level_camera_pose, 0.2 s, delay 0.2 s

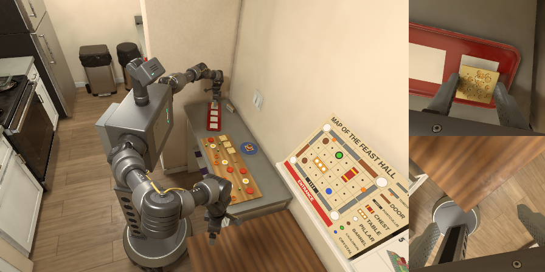R 84 956 448, 0 100 0, -19 0 -98, 110. L 141 1170 1635, 0 100 0, 6 0 100, 50. Base. Camera 1217, 3 69 72, 100 -4 0
R521739362500600500481500402110 L535792659500600500506500600050 B500500500

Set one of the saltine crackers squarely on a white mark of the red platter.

L535798659500600500505500600049
